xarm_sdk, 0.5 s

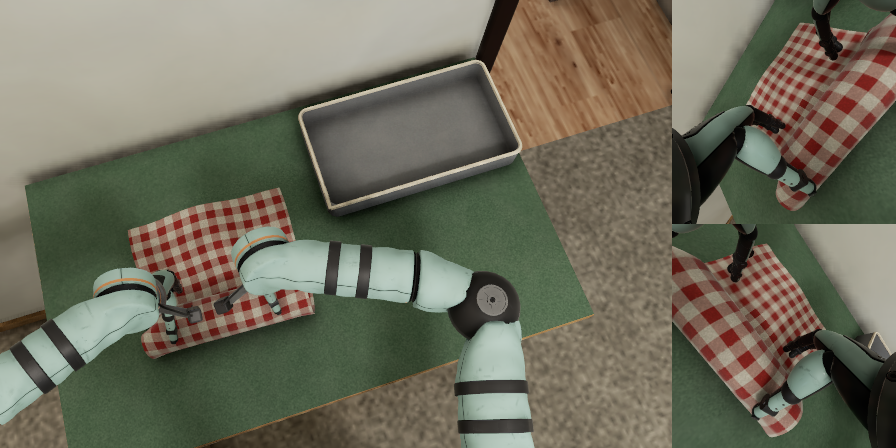R 565 -53 64, -38 -5 -92, 91 13 -39, 81, tips 13 -8 104, 18 86 105, 3 87 105. L 566 100 66, -37 5 -93, -92 13 37, 81, tips 13 8 104, 18 -85 106, 3 -88 105. Camera 304 -101 1041, 32 -8 -94, -28 -96 -1
right.set_servo_cartesian([565.5, -53.0, 64.3, -157.3, 0.0, 97.9])
right.set_gripper_position(850)
right.move_thumb(12.8, -7.5, 104.1)
right.move_index(17.7, 86.5, 104.8)
right.move_middle(3.3, 87.1, 105.1)
left.set_servo_cartesian([566.2, 100.1, 65.6, 158.4, 0.1, -97.8])
left.set_gripper_position(850)
left.move_thumb(12.9, 7.6, 104.1)
left.move_index(17.5, -85.1, 105.6)
left.move_middle(3.2, -88.1, 105.1)

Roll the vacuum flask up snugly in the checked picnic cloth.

right.set_servo_cartesian([541.0, -33.1, 86.7, -185.7, -0.2, 99.4])
right.move_thumb(13.0, -7.3, 104.2)
right.move_index(17.6, 87.2, 105.0)
right.move_middle(3.5, 87.1, 105.1)
left.set_servo_cartesian([569.1, 161.2, 111.3, 177.6, -0.1, -99.9])
left.move_thumb(13.1, 7.7, 104.5)
left.move_index(17.6, -86.8, 105.8)
left.move_middle(3.2, -86.7, 105.1)
